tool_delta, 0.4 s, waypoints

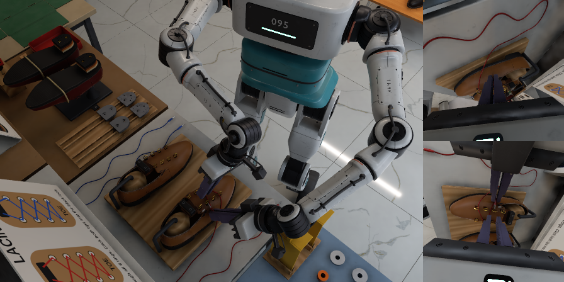R -61 940 485, -40 91 -9, -66 -35 -67, 15. L -32 983 435, -70 63 35, -66 -36 -67, 4. Base. Camera 1071, -4 82 57, 100 4 0

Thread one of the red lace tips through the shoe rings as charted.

R502500503500500500500 L495501501500500500496 B500500500
